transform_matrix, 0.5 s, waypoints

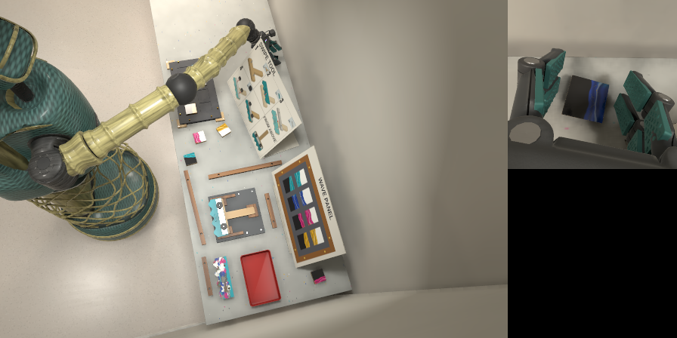R 1026 250 41, 64 -21 -74, -31 -95 0, 70. Base. Camera 552 -790 1601, 14 30 -94, 97 -24 7
matrix: 0.707 -0.309 0.636 1.026 -0.230 -0.951 -0.206 0.250 0.669 -0.001 -0.743 0.041; gripper: 0.070
base: 0.000 0.000 0.000

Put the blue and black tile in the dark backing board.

matrix: 0.708 -0.314 0.633 1.025 -0.235 -0.949 -0.208 0.250 0.667 -0.001 -0.745 0.034
base: 0.000 0.000 -0.001
